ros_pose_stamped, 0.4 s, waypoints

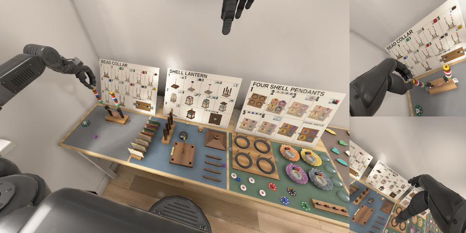R 437 -1 579, 0 0 -100, 100 0 0, 96, tips 15 -12 123, 21 106 124, 4 106 125, -13 107 122, -28 104 102. L 493 581 258, -1 0 -100, -99 -15 1, 7, tips 16 -35 124, 24 -56 125, 6 -56 125, -10 -42 57, -22 -42 52. Base. Head 15 49. Camera 71 23 656, 63 17 -76, 25 -97 0
right_pose: {position: {x: 0.4371, y: -0.0006, z: 0.5786}, orientation: {x: -0.707, y: -0.707, z: 0.002, w: 0.000}}
right_gripper: {position: 0.0960}
right_thumb: {thumb_x: 0.0150, thumb_y: -0.0121, thumb_z: 0.1231}
right_index: {index_x: 0.0211, index_y: 0.1057, index_z: 0.1242}
right_middle: {middle_x: 0.0040, middle_y: 0.1063, middle_z: 0.1253}
right_ring: {ring_x: -0.0125, ring_y: 0.1067, ring_z: 0.1216}
right_little: {little_x: -0.0281, little_y: 0.1044, little_z: 0.1022}
left_pose: {position: {x: 0.4930, y: 0.5813, z: 0.2577}, orientation: {x: 0.758, y: -0.652, z: -0.002, w: 0.003}}
left_gripper: {position: 0.0068}
left_thumb: {thumb_x: 0.0157, thumb_y: -0.0346, thumb_z: 0.1244}
left_index: {index_x: 0.0237, index_y: -0.0564, index_z: 0.1248}
left_middle: {middle_x: 0.0060, middle_y: -0.0564, middle_z: 0.1255}
left_ring: {ring_x: -0.0105, ring_y: -0.0425, ring_z: 0.0573}
left_little: {little_x: -0.0218, little_y: -0.0415, little_z: 0.0519}
base: {forward: 0.0000, left: 0.0000, turn_left: 0.000}
head: {pan: 0.258, tilt: 0.856}

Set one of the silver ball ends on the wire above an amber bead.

right_pose: {position: {x: 0.4378, y: -0.0003, z: 0.5785}, orientation: {x: -0.707, y: -0.707, z: 0.001, w: 0.000}}
right_thumb: {thumb_x: 0.0149, thumb_y: -0.0120, thumb_z: 0.1231}
left_pose: {position: {x: 0.4934, y: 0.5817, z: 0.2573}, orientation: {x: 0.528, y: -0.849, z: 0.001, w: 0.004}}
left_gripper: {position: 0.0000}
left_thumb: {thumb_x: 0.0155, thumb_y: -0.0434, thumb_z: 0.1217}
left_index: {index_x: 0.0228, index_y: -0.0526, index_z: 0.1234}
left_middle: {middle_x: 0.0058, middle_y: -0.0517, middle_z: 0.1235}
left_ring: {ring_x: -0.0106, ring_y: -0.0427, ring_z: 0.0573}
left_little: {little_x: -0.0210, little_y: -0.0405, little_z: 0.0527}
base: {forward: 0.0001, left: 0.0008, turn_left: 0.000}
head: {pan: 0.257, tilt: 0.855}
